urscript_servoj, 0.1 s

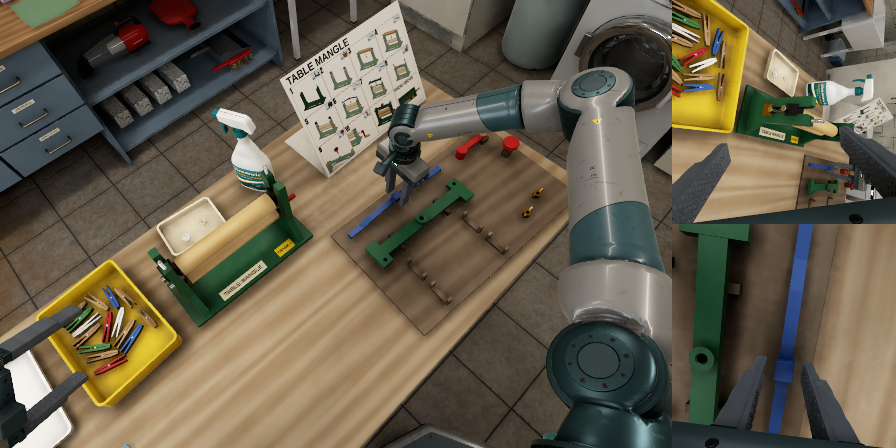R joints 53 89 -82 91 -91 61 -57, 403 -691 50, 0 0 -100, 86 -51 0, 41. L joints 88 12 -90 47 135 -61 22, 797 -76 299, 1 -79 -62, 1 -62 79, 128. Torso joints 837. Base. Camera 313 -73 994, 20 -45 -87, -94 -34 -4
servoj([0.9246, 1.5590, -1.4256, 1.5901, -1.5886, 1.0684, -1.0006]) # right
rq_move(173) # right
servoj([1.5286, 0.2088, -1.5729, 0.8219, 2.3633, -1.0624, 0.3897]) # left
rq_move(0) # left
set_torso([0.837])
set_base([0.000, 0.000, 0.0000])

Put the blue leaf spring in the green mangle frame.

servoj([0.9157, 1.5532, -1.4316, 1.5838, -1.5913, 1.0521, -0.9996]) # right
servoj([1.5288, 0.2101, -1.5730, 0.8247, 2.3632, -1.0615, 0.3906]) # left
set_base([0.000, 0.000, 0.0002])
